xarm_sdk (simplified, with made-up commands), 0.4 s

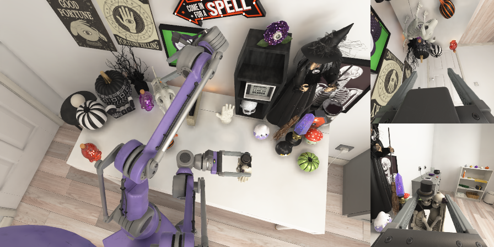R 430 119 281, 83 -55 -10, -55 -84 0, 66. L 335 527 496, -55 49 -67, -66 -75 0, 80. Camera 190 -41 1213, 12 42 -90, 87 -49 -11
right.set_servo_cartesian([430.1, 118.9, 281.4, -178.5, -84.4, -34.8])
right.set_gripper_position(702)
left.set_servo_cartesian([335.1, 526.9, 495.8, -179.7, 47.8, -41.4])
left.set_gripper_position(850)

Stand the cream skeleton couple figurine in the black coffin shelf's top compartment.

right.set_servo_cartesian([465.5, 156.6, 354.9, -179.0, -84.4, -13.3])
right.set_gripper_position(602)
left.set_servo_cartesian([334.1, 526.7, 496.5, -179.6, 47.7, -41.3])
